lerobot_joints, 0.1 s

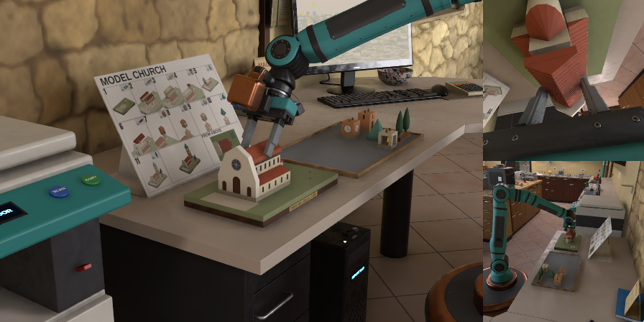R joints 8 3 113 39 55 -85, 717 25 119, 31 48 -82, -84 55 0, 53. Camera 693 1395 535, 4 -95 -31, -100 -4 -1
{"j1.pos": 7.8, "j2.pos": 2.9, "j3.pos": 112.6, "j4.pos": 38.9, "j5.pos": 54.9, "j6.pos": -84.8, "grip.pos": 48}

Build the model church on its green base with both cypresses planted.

{"j1.pos": 7.9, "j2.pos": 3.1, "j3.pos": 113.1, "j4.pos": 39.3, "j5.pos": 54.3, "j6.pos": -85.4, "grip.pos": 39}
